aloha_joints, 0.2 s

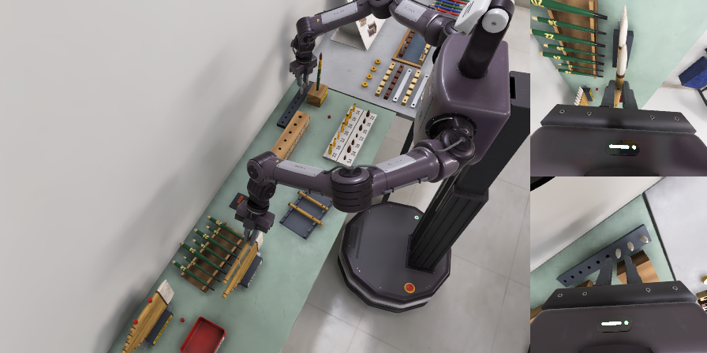R joints 87 39 -118 58 -62 13 152, 577 -363 868, 0 0 -100, -63 -78 0, 22. L joints 103 44 -129 76 -71 -8 19, 566 445 959, 10 43 -90, -98 22 0, 12. Torso joints 800. Base. Camera 331 986 2220, 17 -52 -84, -96 -27 -3
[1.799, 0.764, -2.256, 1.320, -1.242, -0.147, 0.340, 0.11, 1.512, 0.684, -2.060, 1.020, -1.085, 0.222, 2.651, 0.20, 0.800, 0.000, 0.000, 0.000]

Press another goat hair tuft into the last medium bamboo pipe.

[1.790, 0.763, -2.256, 1.318, -1.236, -0.151, 0.342, 0.00, 1.513, 0.686, -2.060, 1.022, -1.085, 0.221, 2.651, 0.20, 0.800, 0.000, 0.000, 0.000]
